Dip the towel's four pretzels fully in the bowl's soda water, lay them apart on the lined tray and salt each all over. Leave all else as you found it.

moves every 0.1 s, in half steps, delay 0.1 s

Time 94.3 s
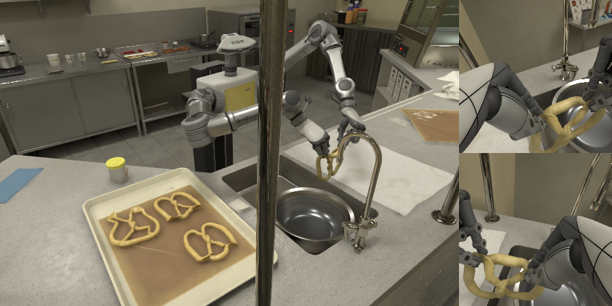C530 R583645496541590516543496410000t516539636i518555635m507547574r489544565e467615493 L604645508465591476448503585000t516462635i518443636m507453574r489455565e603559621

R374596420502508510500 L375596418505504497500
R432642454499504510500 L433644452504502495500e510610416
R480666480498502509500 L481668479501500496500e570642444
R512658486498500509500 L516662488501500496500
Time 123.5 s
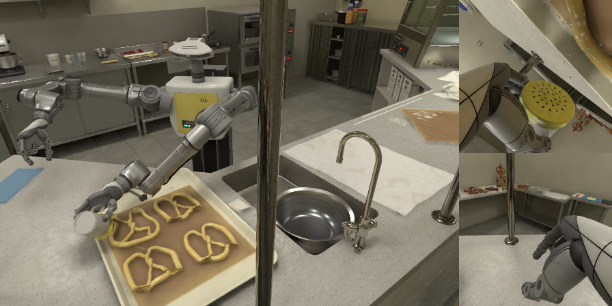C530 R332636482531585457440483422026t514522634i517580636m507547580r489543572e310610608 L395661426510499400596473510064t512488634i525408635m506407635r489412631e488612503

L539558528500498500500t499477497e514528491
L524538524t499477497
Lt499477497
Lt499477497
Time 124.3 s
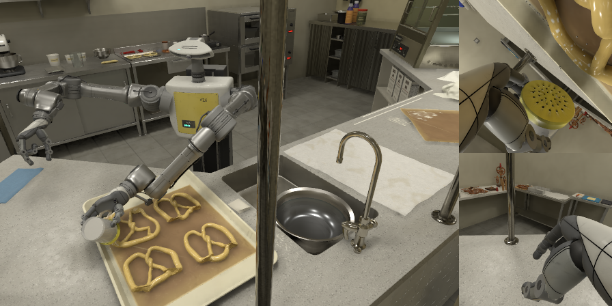C530 R331636482531585457440483422026t514522634i517580636m507547580r489543572e310610608 L401666425512500401596473511064t512488634i525408635m506407635r489412631e491614502

L503494503t499477497
Lt499478497
Lt499478497
Lt499477497
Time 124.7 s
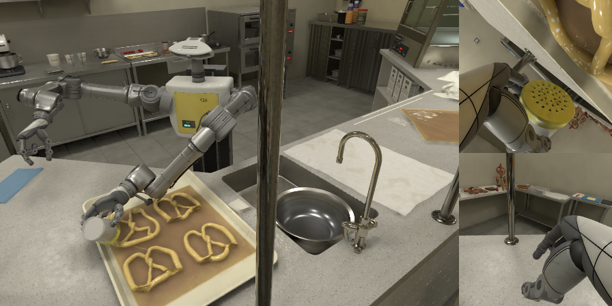C530 R332636482531585457440483422026t514522634i517580636m507547580r489543572e310610608 L401666425512500401596473511064t512488634i525408635m506407635r489412631e491614502

Lt499477497
L504492498t499477497
L511458469500498500500t499478497
L520426443t499478497
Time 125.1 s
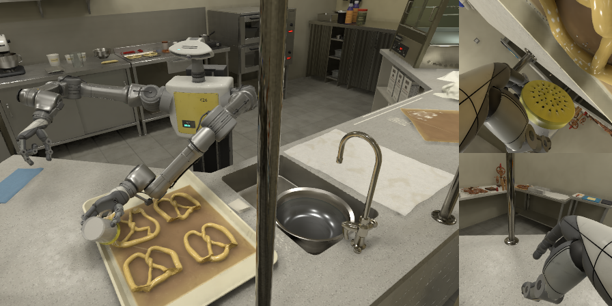C530 R331636482531585457440483422026t514522634i517580636m507547580r489543572e310610608 L401665425512500401596473511064t512488634i525408635m506407635r489412631e492613502

L535468488t499478497e522484496
L542538555t499477497e525502493
L524522555498500499500t499477497r501502500
L502456513497500497500t499477497
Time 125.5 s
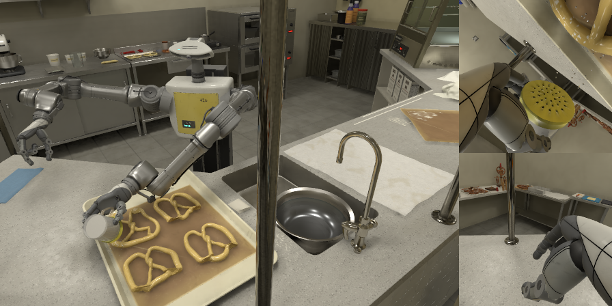C530 R332636482531585458440483422026t514522634i517580636m507547580r489543572e310610608 L406662424512500401596473512064t512488634i525408635m506407635r489412631e496610501

L502474531497500497500t499478497
L516538580t499478497r500502500e504504498
L516522564500502497500t499477497
L503458515t499477497
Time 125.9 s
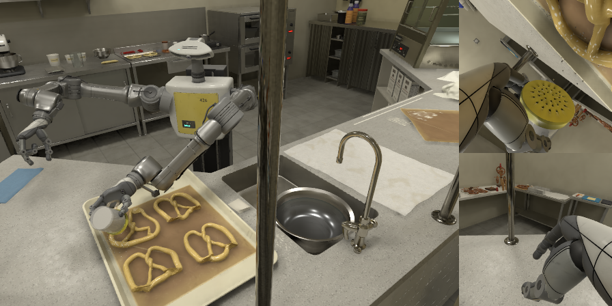C530 R331636482531585457440483422026t514522634i517580636m507547580r489543572e310610608 L408662432512498401595472512064t512488634i525408635m506407635r490412631e498606501

L496476526498502499500t499478497
L497540571498502499500t499478497e480516501
L481522555498502499500t499478497
L465456507498502499500t499477497
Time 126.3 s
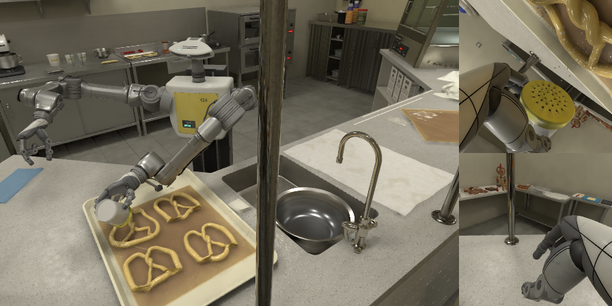C530 R332636482531585457440483422026t514522634i517580636m507547580r489543572e310610608 L407664442510498401595470510064t512488634i525408635m506407635r489412631e496604502

L472474523498502499500t499478497
L492538573498504499500t499478497e477520502
L489522562498504499500t499478497e478510504
L475456513498502499500t499478497e480478511
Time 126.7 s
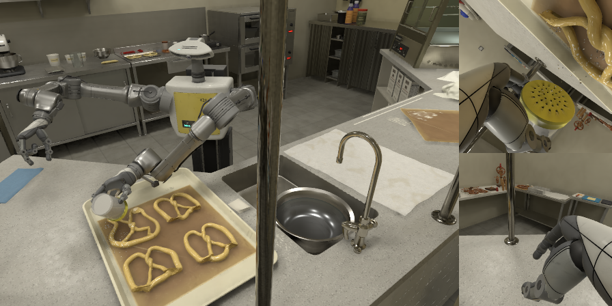C530 R331636482531585457440483422026t514522634i517580636m507547580r489543572e310610608 L402664450508497400595469508064t512488634i525408635m506407635r489412631e492603504

L486474528498502499500t499478497e485484508
L511538576498502499500t499478497e483516501
L510522564497502497500t499478497
L496458517497502497500t499478497
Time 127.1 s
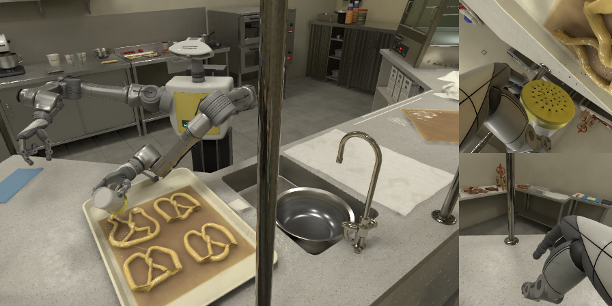C530 R331636482531585457440483422026t514522634i517580636m507547580r489543572e310610608 L400664459506496400594468507064t512488634i525408635m506407635r489412631e490602505

L510474525t499478497e502482504
L539538565498500499500t499478497e501516496
L542522537t499478497e512506495
L529456475498498499500t499478497e526470501
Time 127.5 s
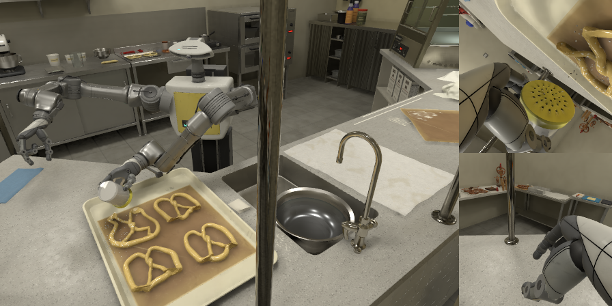C530 R331636482531585457440483422026t514522634i517580636m507547580r489543572e310610608 L402662465505495400594466507064t512488634i525408635m506407635r489412631e490600505

L536474473500494500500t499478497e531484495
L553538512t499478497e519530487
L543522493502496501500t499478497e525514490
L526458443t499478497e533476499
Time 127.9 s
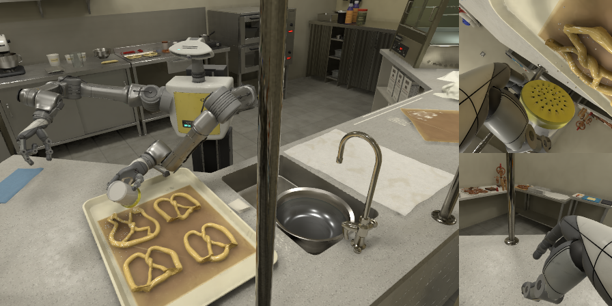C530 R332636482531585457440483422026t514522634i517580636m507547580r489543572e310610608 L410662463507495400594466509064t512488634i525408635m506407635r489412631e496599504

L531472458499496502500t499478497e530488496
L547538507499496502500t499478497e522530487
L543522493t499478497e523518491
L527456444499496502500t499478497e530476502
